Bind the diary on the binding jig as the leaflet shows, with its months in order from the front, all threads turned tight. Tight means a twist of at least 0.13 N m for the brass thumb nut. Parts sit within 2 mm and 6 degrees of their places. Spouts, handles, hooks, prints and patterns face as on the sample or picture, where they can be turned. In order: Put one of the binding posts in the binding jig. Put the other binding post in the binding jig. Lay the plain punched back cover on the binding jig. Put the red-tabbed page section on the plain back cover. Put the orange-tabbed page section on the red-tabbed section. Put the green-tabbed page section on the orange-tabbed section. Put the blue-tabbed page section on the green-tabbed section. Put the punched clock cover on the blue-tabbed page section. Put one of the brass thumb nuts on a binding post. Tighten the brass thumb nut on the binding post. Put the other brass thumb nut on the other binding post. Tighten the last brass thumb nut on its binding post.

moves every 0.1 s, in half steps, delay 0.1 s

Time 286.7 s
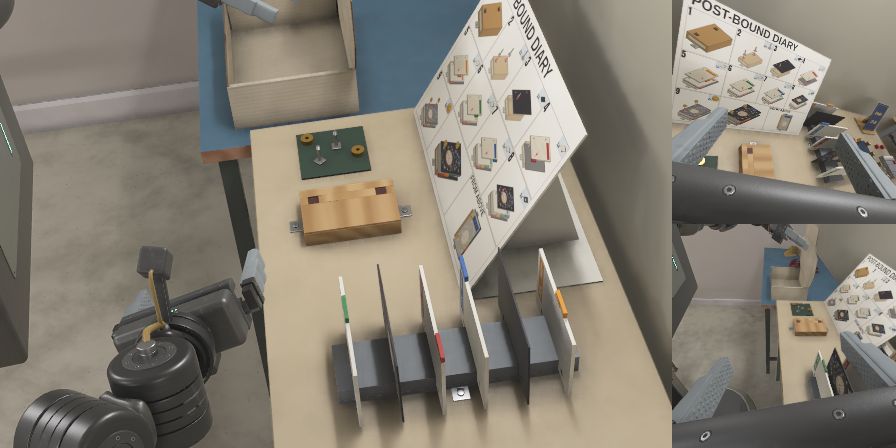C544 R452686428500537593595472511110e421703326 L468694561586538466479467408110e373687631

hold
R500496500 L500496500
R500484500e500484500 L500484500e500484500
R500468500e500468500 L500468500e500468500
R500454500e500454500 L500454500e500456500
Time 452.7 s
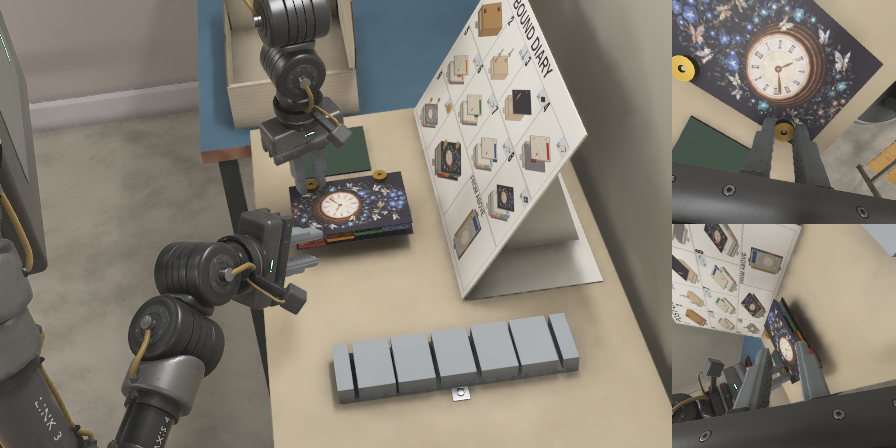C544 R474738490554552566477585452025e422732382 L470758540501600500405501470019e449651584

L500502500500610502500e500504500
L500502500500584500500
L500502500500558502500
L500500500500482500500
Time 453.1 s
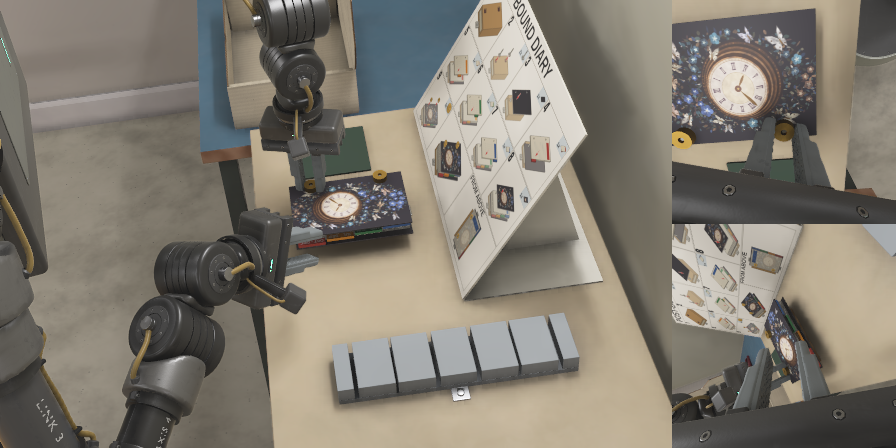C544 R474738490554552566477585452025e423733382 L470758540501600500404501529019e449650584

hold
hold
hold
hold
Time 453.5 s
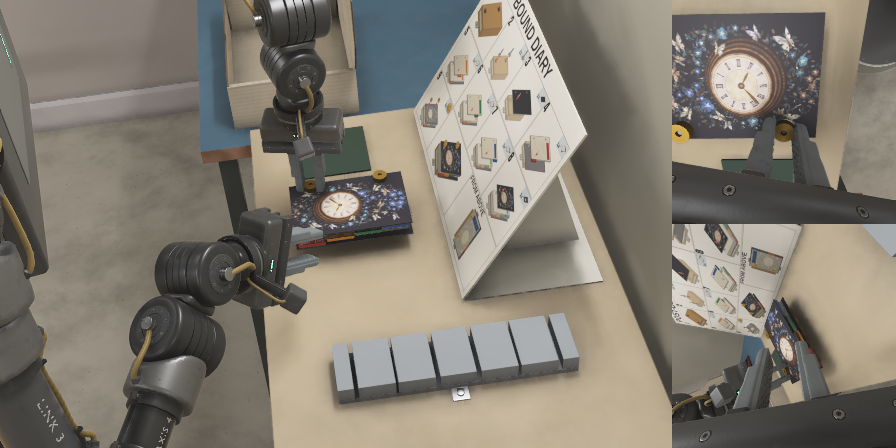C544 R474738489554552566477585452025e423733382 L470758540501600500401501513018e449651584

L500500500500500500512
hold
hold
hold
L500496500
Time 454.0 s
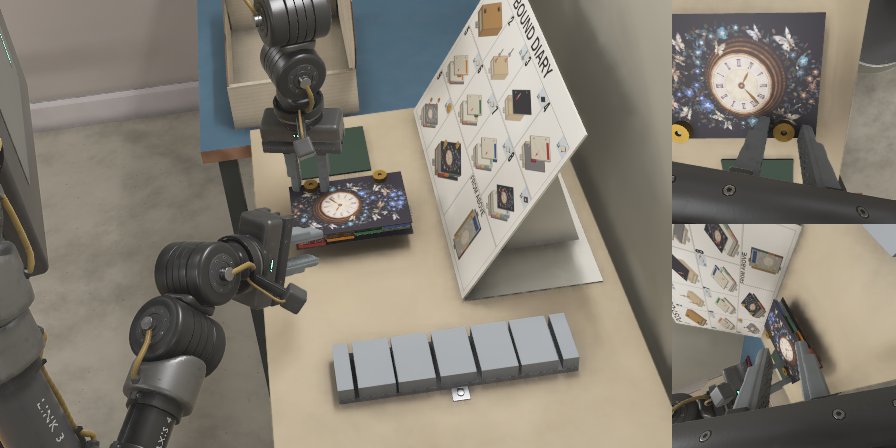C544 R474738490554552566477585452025e423733382 L470758540500600500401500513030e449651584

L500484500
L500474502500498498530
L500472506500492494500
L499472512499484489500
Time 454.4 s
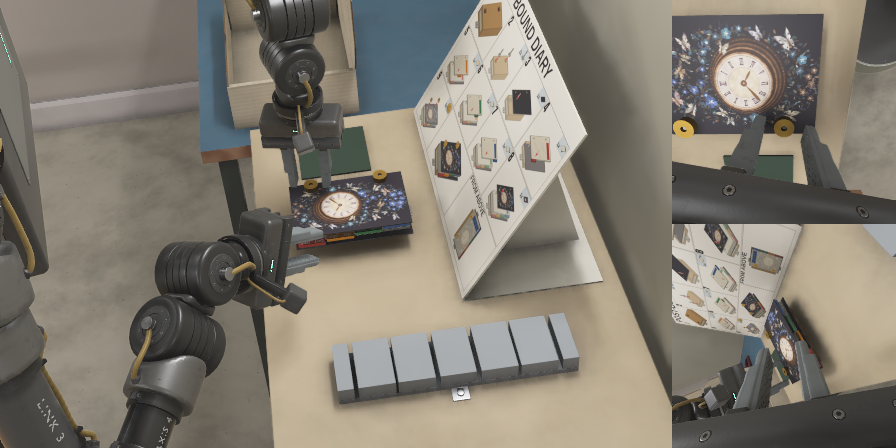C544 R474738490554552566477585452025e423733382 L470755540501600500401501512052e449649586

L497472518498478485500e482478530
L495472521496474483500
L494474523496472483500
L496474524497470481500
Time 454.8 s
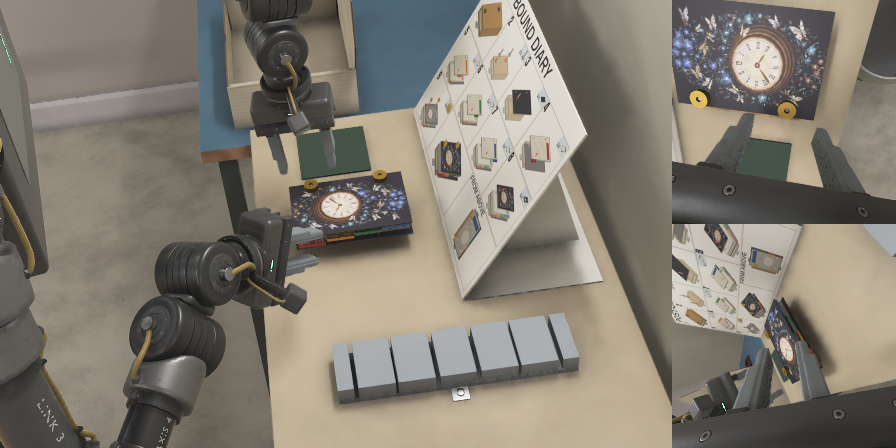C544 R474738490554552567477585452025e423733382 L469749544512599499401512497060e444645593

L496476524497470481500
L496476524497470481500
L496478524497472481500
L497480520498474483500
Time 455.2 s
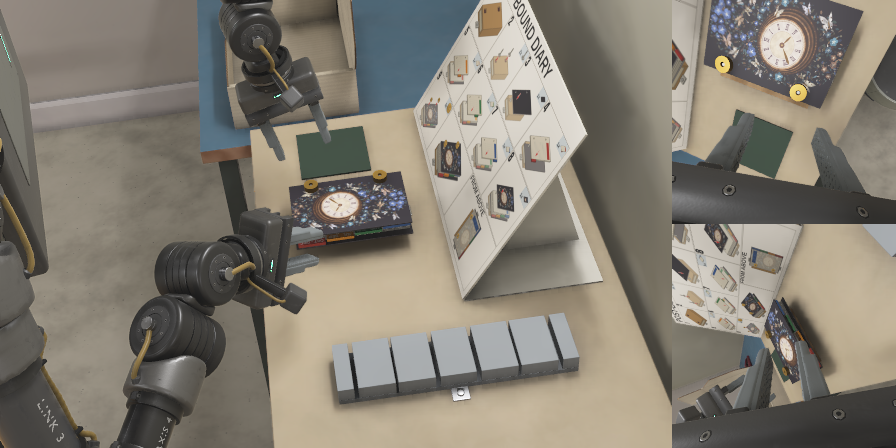C544 R474738490554552567477585452025e423733382 L468744549525597501406525476060e440643599

L497484518498478485500
L499488512499484489500
L498494508
hold
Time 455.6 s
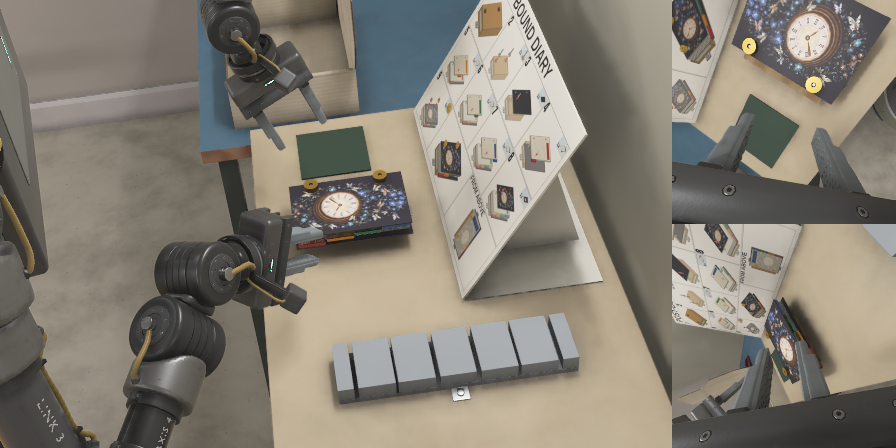C544 R474738490554552566477585452025e423733382 L468741552534594504413533463060e438642601

hold
hold
hold
hold
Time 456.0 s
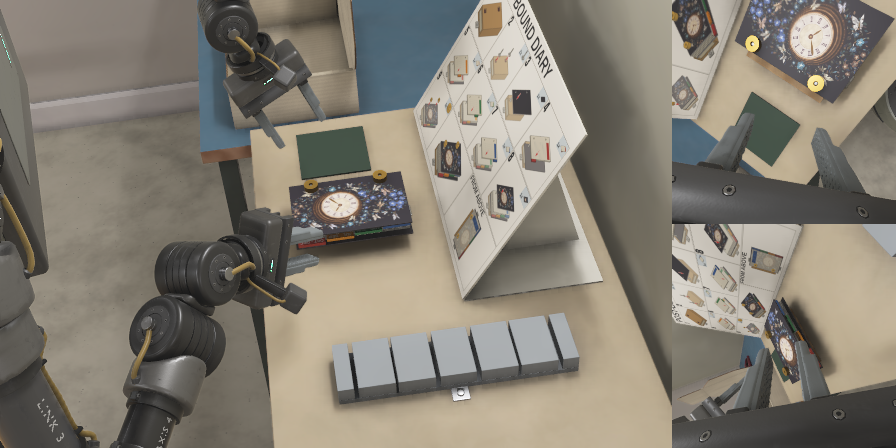C544 R474738490554552566477585452025e423733382 L468741552534594504413533463060e438642601

hold
hold
hold
hold
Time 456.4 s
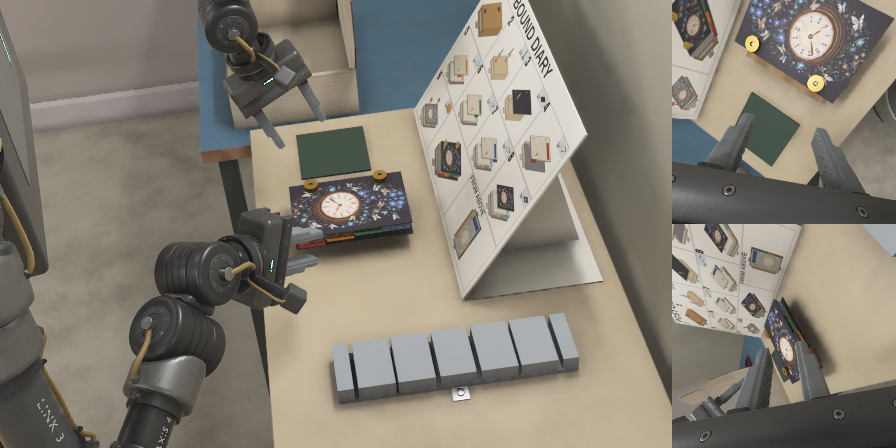C544 R474738490554552566477585452025e423733382 L468741552534594504413533463060e438642601

done
